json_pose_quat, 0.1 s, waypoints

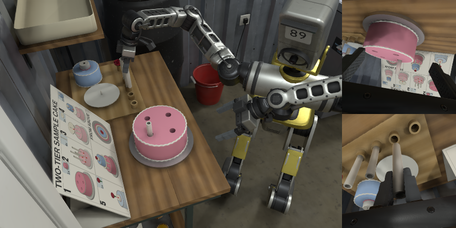R 177 -620 178, 13 -24 -96, 88 48 0, 17. L 301 -180 156, 20 -75 -63, 96 29 -4, 110. Base. Camera 930 -42 862, -62 -32 -72, -42 91 -4
{"right": {"position": [0.177, -0.620, 0.178], "rotation": [0.120, 0.505, 0.852, -0.071], "gripper": 0.017}, "left": {"position": [0.301, -0.180, 0.156], "rotation": [0.334, 0.531, 0.730, -0.270], "gripper": 0.110}, "base": [0.000, 0.000, 0.000]}

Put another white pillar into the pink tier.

{"right": {"position": [0.214, -0.560, 0.240], "rotation": [0.119, 0.506, 0.851, -0.071], "gripper": 0.000}, "left": {"position": [0.301, -0.179, 0.156], "rotation": [0.333, 0.531, 0.731, -0.271]}}
